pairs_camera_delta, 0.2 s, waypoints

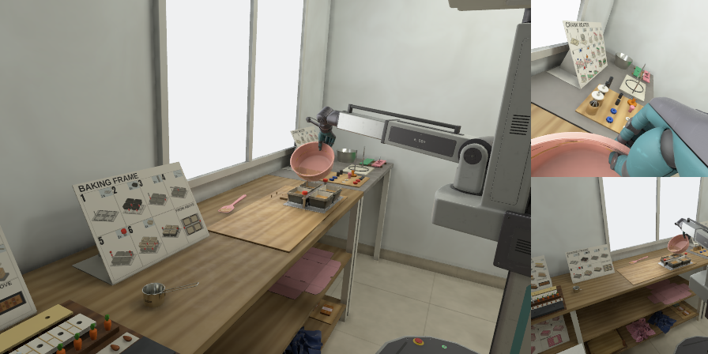R 289 -151 1912, -21 88 43, 53 -27 81, 0, tips 15 46 121, 19 60 121, 5 61 122, -13 58 118, -27 62 108. Base. Camera 570, 4 -97 -25

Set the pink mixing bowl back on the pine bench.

position x=-21 y=+10 z=-45 rotation rx=-2.7 ry=+0.1 rz=+1.5 thumb thumb_x=+4 thumb_y=+28 thumb_z=-17 index index_x=+0 index_y=-16 index_z=-6 middle middle_x=+0 middle_y=-6 middle_z=-2 ring ring_x=+0 ring_y=-2 ring_z=-1 little little_x=+0 little_y=+0 little_z=+0 | base forward=+0 left=+0 turn_left=+0.0
